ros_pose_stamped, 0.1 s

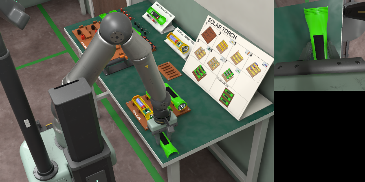R -81 -323 14, 0 0 -100, 3 100 0, 40. Camera -1019 140 1206, 70 -28 -66, -44 -90 -9
pose: {position: {x: -0.0811, y: -0.3232, z: 0.0138}, orientation: {x: -0.016, y: -1.000, z: 0.002, w: 0.002}}
gripper: {position: 0.0398}

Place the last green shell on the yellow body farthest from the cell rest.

pose: {position: {x: -0.0812, y: -0.3231, z: 0.0208}, orientation: {x: -0.016, y: -1.000, z: 0.002, w: 0.001}}
gripper: {position: 0.0319}
